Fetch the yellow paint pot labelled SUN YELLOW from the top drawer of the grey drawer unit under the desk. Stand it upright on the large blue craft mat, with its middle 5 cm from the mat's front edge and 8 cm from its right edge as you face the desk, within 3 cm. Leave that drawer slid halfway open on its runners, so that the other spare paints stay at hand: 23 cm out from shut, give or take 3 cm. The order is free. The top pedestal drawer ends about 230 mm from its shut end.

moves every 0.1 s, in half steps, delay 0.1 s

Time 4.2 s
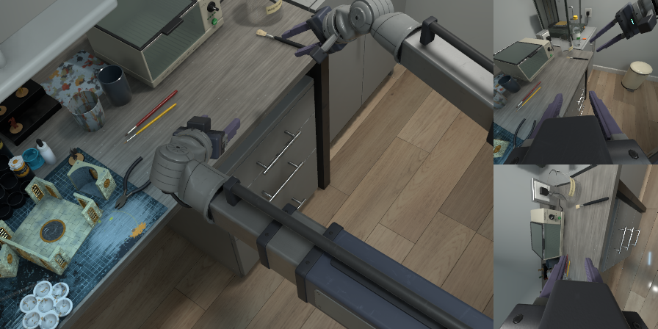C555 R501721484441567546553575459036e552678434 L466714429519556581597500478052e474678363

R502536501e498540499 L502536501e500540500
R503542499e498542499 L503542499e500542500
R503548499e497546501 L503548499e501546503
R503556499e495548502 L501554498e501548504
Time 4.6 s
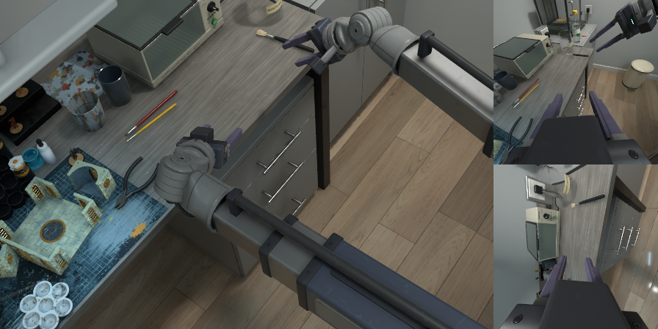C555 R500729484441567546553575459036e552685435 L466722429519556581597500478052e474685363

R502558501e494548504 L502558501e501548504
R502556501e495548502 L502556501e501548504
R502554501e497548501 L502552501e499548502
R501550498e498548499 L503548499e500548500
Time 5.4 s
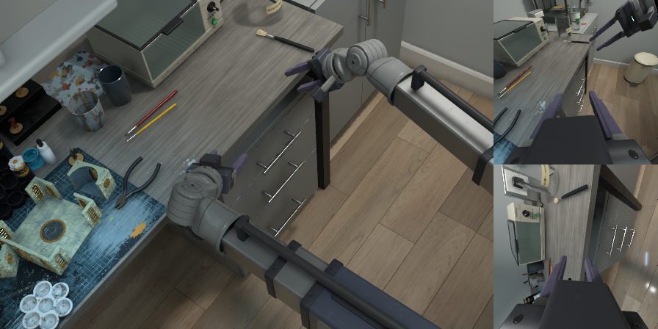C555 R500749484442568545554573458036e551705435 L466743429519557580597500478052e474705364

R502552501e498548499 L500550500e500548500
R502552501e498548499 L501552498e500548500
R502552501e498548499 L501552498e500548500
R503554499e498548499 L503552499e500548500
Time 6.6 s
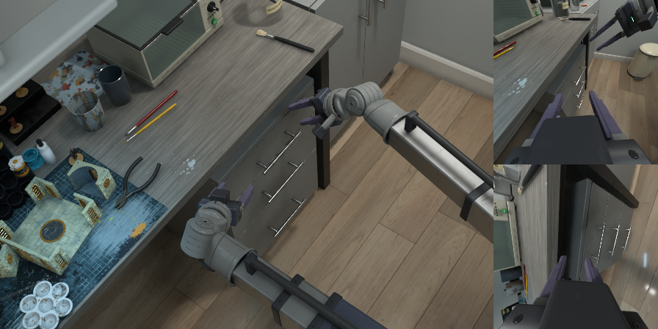C555 R500780484442568545554573458036e551735435 L466773429519557580597500478052e474735364

R502552501e500548500 L502550501e500548500
R502550501e500548500 L503548499e500548500
R503552499e498548499 L503552499e500548500
R501554498e498548499 L503552499e500548500
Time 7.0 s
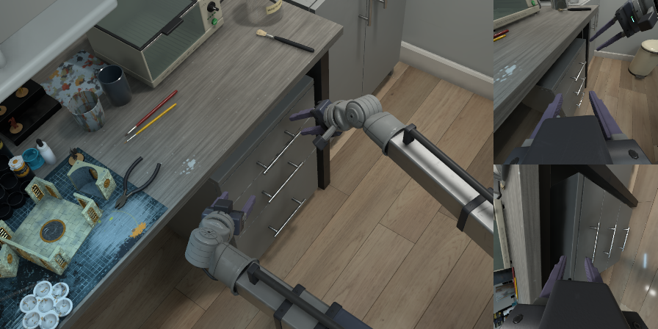C555 R501789484442568545554573458036e551745435 L466783429519557580597500478052e474745364

R500554500e497548501 L500552500e499548502
R500552500e498548499 L500550500e499548502
R502550501e500548500 L500550500e499548502
R503550499e500548500 L503550499e500548500
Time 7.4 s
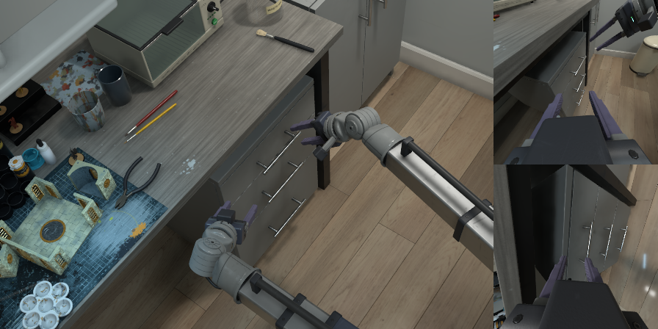C555 R500799484442568545554573458036e551755435 L466793429519557580597500478052e474755364

R503552499e500548500 L503550499e500548500
R502552501e498548499 L502550501e500548500
R500548500e500548500 L500548500e500548500
R500542500e501548496 L500542500e499548497
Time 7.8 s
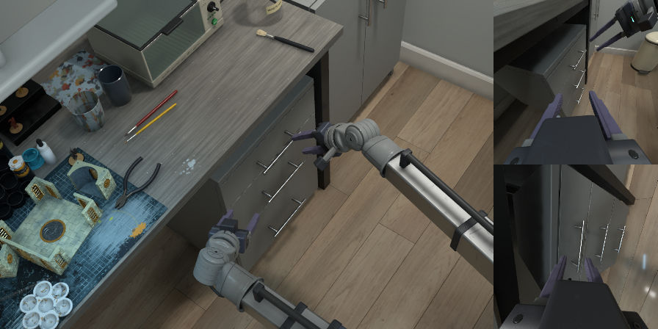C555 R501809484442568545554573458036e551765435 L466803429519557580597500478052e474765364

R501536498e504544495 L501536498e499544496
R503528499e501532498 L502526501e501532498
R502518501e500522500 L502518501e500522500
R502510501e500512500 L502510501e500512500
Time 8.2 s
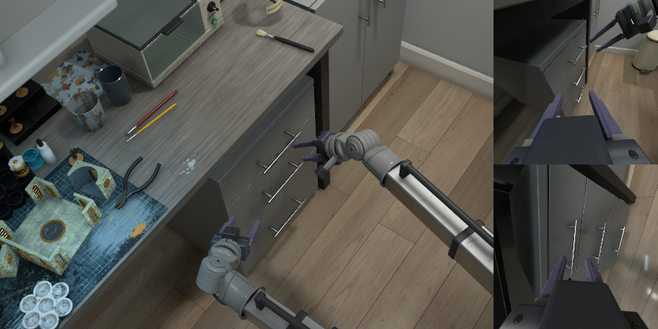C555 R501816484441567546553575459036e552774434 L466810429519556581597500478052e474774363

hold
hold
hold
R491506507497500497500
R477514515495500492500
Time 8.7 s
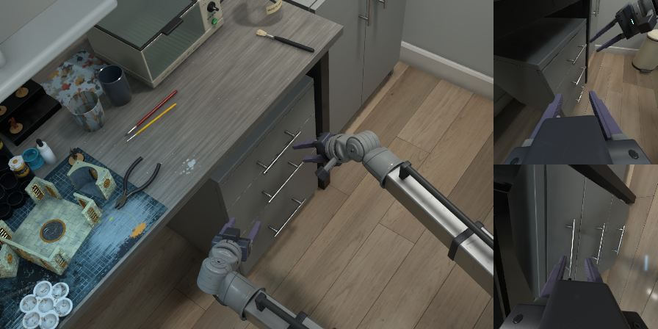C555 R501818484441567546553574459036e552776435 L466811429519556581597500478052e474776363

R461522526491502488500
R453528534488502485500
R451534535483500481500
R459538532482500479500
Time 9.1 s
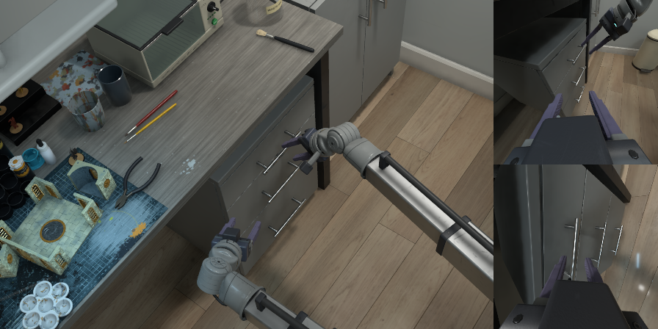C555 R492823489448575541559566454036e542776442 L466811429519556581597500478052e474776363

R473534520484500479500
R488528510486500480500
R497520503488500485500
R497514501490500488500
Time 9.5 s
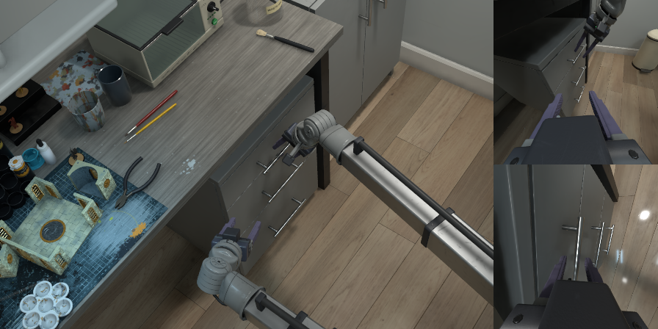C555 R488829493459586532567552447036e529776452 L466811429519556581597500478052e474776363

R499510502493500491500
R499508502495500492500
R499506502496500494500
R500502500
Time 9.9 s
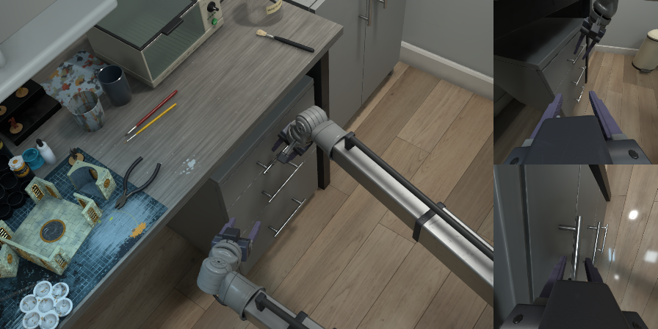C555 R487832493465590528570545445036e525776456 L466811429519556581597500478052e474776363

hold
R503496499500500500464
hold
hold
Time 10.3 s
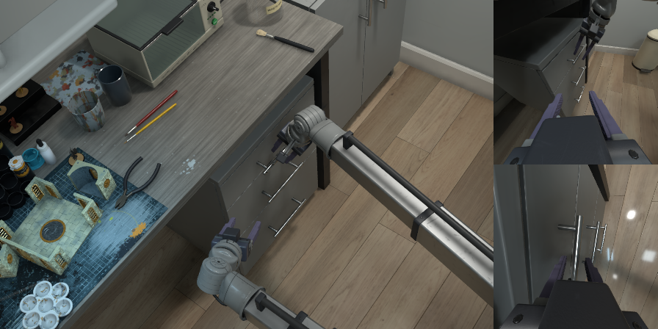C555 R487832493466590527571544444035e524776457 L466811429519556581597500478052e474776363

hold
hold
hold
R503498499
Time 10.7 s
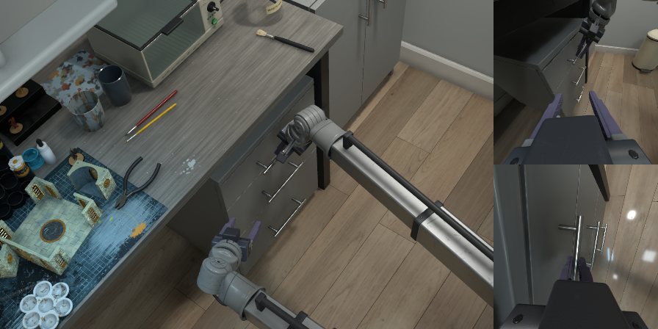C555 R487832493466590527571544445012e524776457 L466811429519556581597500478052e474776363

R512498491
R524498481
R541498468
R553498460
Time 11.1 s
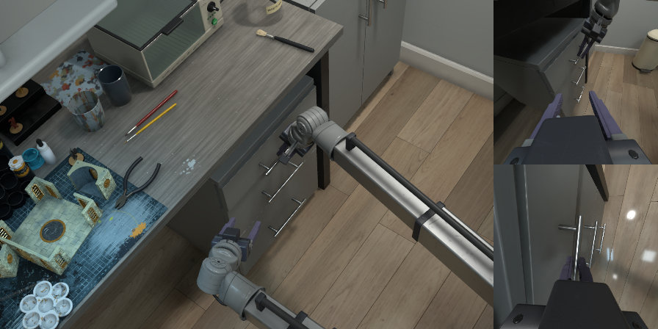C555 R489832492466590527571544445012e525776455 L466811429519556581597500478052e474776363

R563498451
R571498445
R575498440
R578498439
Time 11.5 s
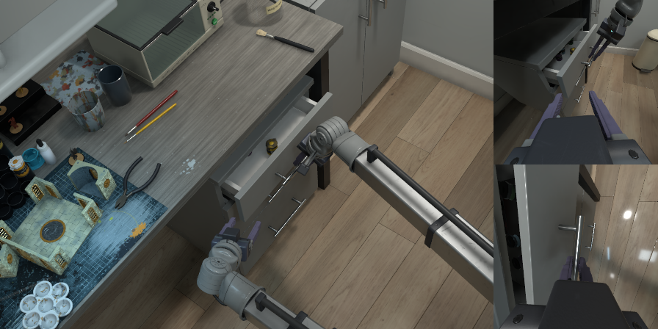C555 R501832482466590527571544445012e536776446 L466811429519556581597500478052e474776363

R578498439
R575498440 L501496498
R575498440
R573498441
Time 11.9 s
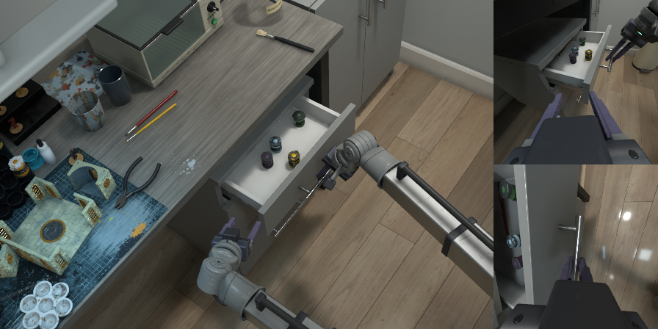C555 R516832471466590527571544445012e550776434 L466811429519556581597500478052e474776363

R566498447
R557498455
R545498463
R536498471
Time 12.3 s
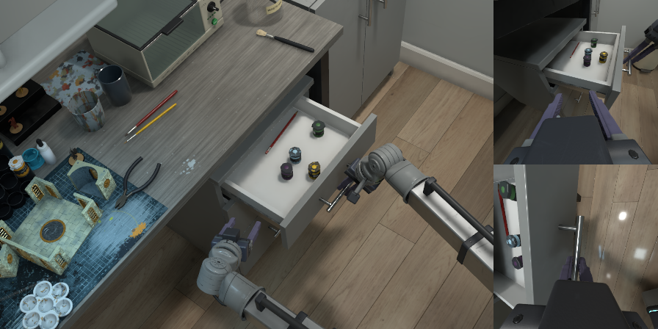C555 R529832461466590527571544445012e563776424 L466811429519556581597500478052e474776363

R520498482
hold
R501498498
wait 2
R501498498500500500524 L508498507500496500503
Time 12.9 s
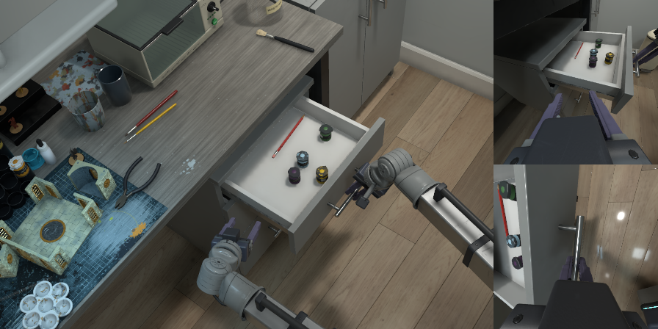C555 R532832458466590527571544445012e567776420 L466811429519556581597500478052e474776363

L514500514500490500500
L523500523498484499500
L529500532498480499500
L534502540498474499500
